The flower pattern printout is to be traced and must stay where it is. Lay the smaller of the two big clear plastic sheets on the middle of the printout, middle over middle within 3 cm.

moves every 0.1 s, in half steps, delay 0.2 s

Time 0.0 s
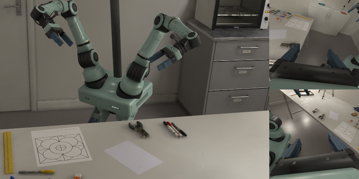C523 R424657750571555456465472410094e411633844 L535664716419550469463498593094e549633801

hold
L499500498
L498498487498498501500
L496496470495492503500
L494496448493486504500
L492494427488480505500
L490492405486476504500
L491490389486470506500
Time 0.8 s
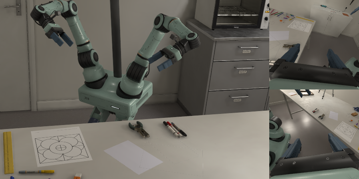C523 R424657750571555456465472410094e411633844 L534664707421546461456501590094e549633798

L491490374485464508500
L496490363485458510500
L503494355486452513500
L510500351488446513500
L518510353492442512500
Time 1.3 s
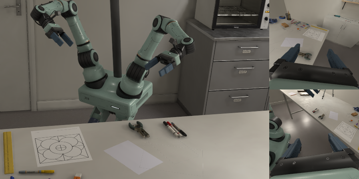C523 R424657750571555456465472410094e411633844 L532661681431537437435507575094e545633786

L524520361494438513500
L531534374499436512500
L535550387505436512500
L538564405509436511500
L539576424514436508500
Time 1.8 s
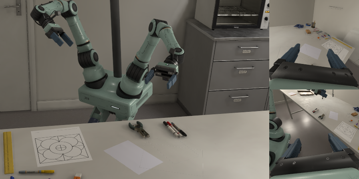C523 R424657750571555456465472410094e411633844 L537666648465528411407502537094e538635770

L537586446519436508500
L530592467523440507500
L525596484526444505500
L519596499526450505500e459522455
L513592512526454503500
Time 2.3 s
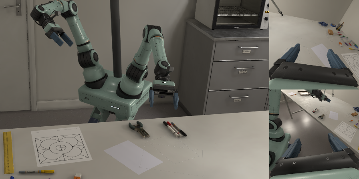C523 R424657750571555456465472410094e411633844 L545687633513542410402493483094e530640757

L506582521524462503500
L503570524523468500500
L502558523518474501500
L498544520515480500500
L497530516510488501500
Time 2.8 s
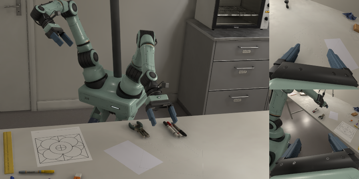C523 R424657750571555456465472410094e411633844 L547705637536557426411497455094e523645750

L498516508506494500500
L501506504
hold
hold
hold
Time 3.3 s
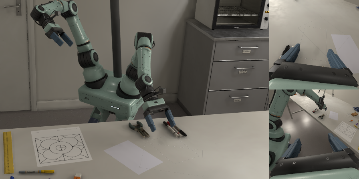C523 R424657750571555456465472410094e411633844 L547710640541562433415500448094e521646748

L512506479
L524514459
L532528447500498500500
L530536448
L525546457
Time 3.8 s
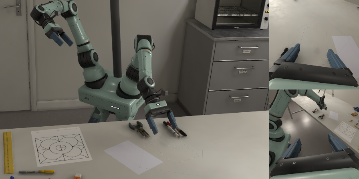C523 R424657750571555456465472410094e411633844 L551712634542562433415500447094e521650743

L520552468
L511548482
L505534491
L501516498
hold
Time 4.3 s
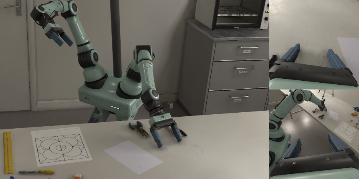C523 R423657750571555456465472410094e411633844 L555722627542561432415500447094e521659735

hold
L500518500
L500522500
L500524500
L500526500
hold
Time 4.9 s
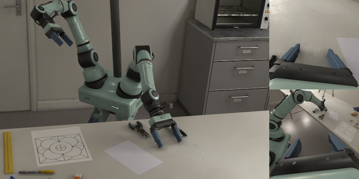C523 R423657750571555456465472410094e411633844 L555722627542560432415500447094e521659735

hold
L500528500503500503490
L500528500505500504490
L500528500505500504490
hold
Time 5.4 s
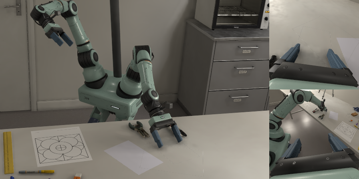C523 R423657750571555456465472410094e411633844 L555722627542560432415499447085e521659735

L499528502504500501490
hold
L499528502506500502496
hold
L499528502506500502490
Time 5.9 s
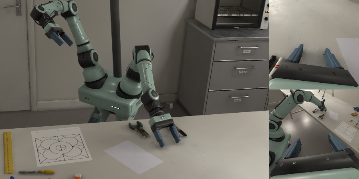C523 R423657750571555456465472410094e411633844 L555722627542559431415499447070e520659735

L499528502506498502490
L501528502506498502495
hold
hold
hold
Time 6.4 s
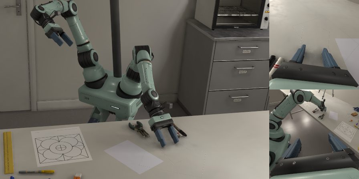C523 R423657750571555456465472410094e411633844 L555722626542560431415499447058e520659735

L501524502506500502493
L499518502506500502490
L498508499506500500493
L494496498506498500490
L491474495502498499500
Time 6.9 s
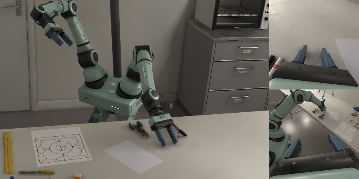C523 R423657750571555456465472410094e411633844 L554721626541560432415499447041e521659735

L488448492499500498500
L488422492495500494500
L493424496495500494500
L498450499
L499484502501500498503
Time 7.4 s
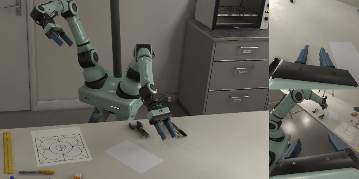C523 R424657750571555456465472410094e411633844 L552709625543558431415500447040e521656738

L500498500
hold
L500500500500500500497
hold
L492492500500502500500
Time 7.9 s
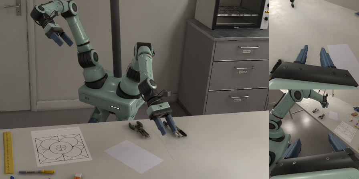C523 R424657750571555456465472410094e411633844 L552707625544558431415501447041e522656738

L475476499500506500500
L447462497498510499500
L414454496496514499500
L389460495496518499500
L378468496498518499500
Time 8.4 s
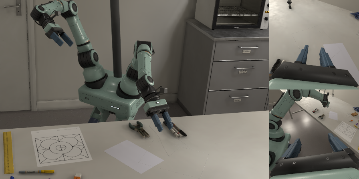C523 R424657750571555456465472410094e411633844 L540700624539557427412501453041e520653740

L376480495498518499500
L374488495498518499500
L372492496496518501500
L372496496496518501500
L374500497496520499500
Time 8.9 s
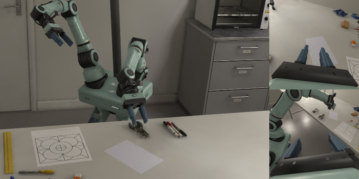C523 R424657750571555456465472410094e411633844 L511695623528555421406500467041e513652742

L374502495498520499500
L372506496498520499500
L372508496496518501500
L374510497496518501500
L374512497496518499500e443534490
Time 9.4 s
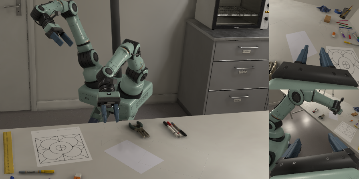C523 R424657750571555456465472410094e411633844 L483696622516553417402500481041e502656740

L374514497496520499500e441540489
L374518497496520499500e441548487
L376522495498518499500e442558485
L380530496498514499500e437574482
L392536498
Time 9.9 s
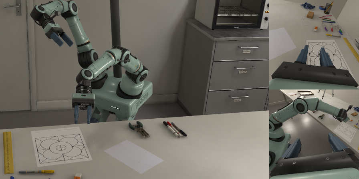C523 R424657750571555456465472410094e411633844 L450700622503551414400500497041e489666737

L419538499
L451528498
L480514498
hold
hold
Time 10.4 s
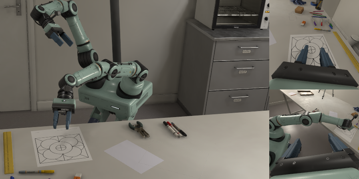C523 R424657750571555456465472410094e411633844 L436707621501550414400500499041e477684734

hold
L504508495499502502506
L509518492499502502510
L508530494
L504534501500500500505
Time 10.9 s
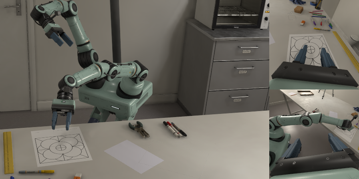C523 R424657750571555456465472410094e411633844 L437708621500550413400499500051e478683734

L500534506
L500530508500500500508
L500524506
L500520506500502500511
L499512504
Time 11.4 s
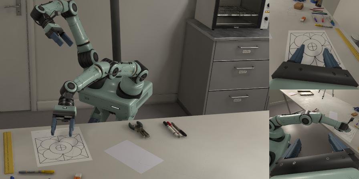C523 R424657750571555456465472410094e411633844 L437716621500550413400499500064e479680734

L499508502500500500514
L500500500
L500494500500500500505
L500474506502500499500
L499454516
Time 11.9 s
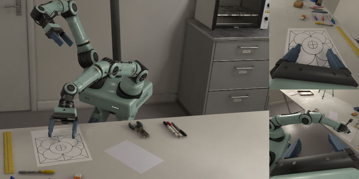C523 R424657750571555456465472410094e411633844 L437717622499550413400500500094e479679735

L500432537504500499500
L499424560508500500500
L500422579508500500500
L499430589508500500500
L501442590508500500500e527416556
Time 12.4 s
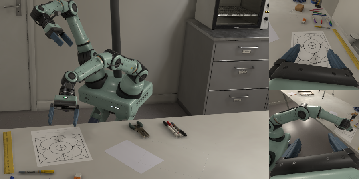C523 R424657750571555456465472410094e411633844 L437701634500554416400500500094e483665741

L500452579
L502472551504500499500
hold
hold
L498502499
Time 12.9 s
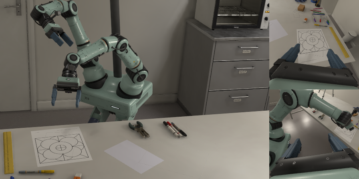C523 R424657750571555456465472410094e411633844 L437692647499557418400500501094e488651750

hold
hold
hold
hold
hold
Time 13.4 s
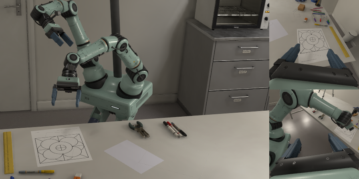C523 R424657750571555456465472410094e411633844 L437693647499557418400500501094e488651750

hold
hold
hold
hold
hold
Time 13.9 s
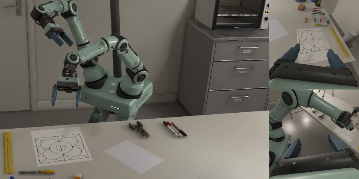C523 R424657750571555456465472410094e411633844 L437693647499557418400500501094e488651750

done
